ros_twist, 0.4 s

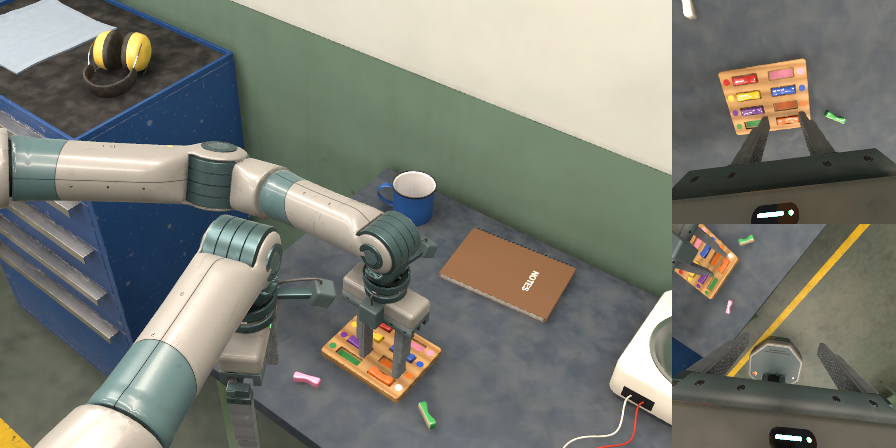R 603 -3 1071, 0 0 -100, 0 -100 0, 128. L 751 214 896, 0 0 -100, 83 -55 0, 55. Camera 768 -564 1889, -8 74 -67, 99 10 -1

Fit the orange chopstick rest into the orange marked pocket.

right_twist: {linear: {x: 0.000, y: 0.000, z: 0.000}, angular: {x: 0.00, y: 0.00, z: 0.00}}
right_gripper: {position: 0.128}
left_twist: {linear: {x: 0.000, y: -0.012, z: -0.007}, angular: {x: 0.00, y: 0.00, z: 0.00}}
left_gripper: {position: 0.055}
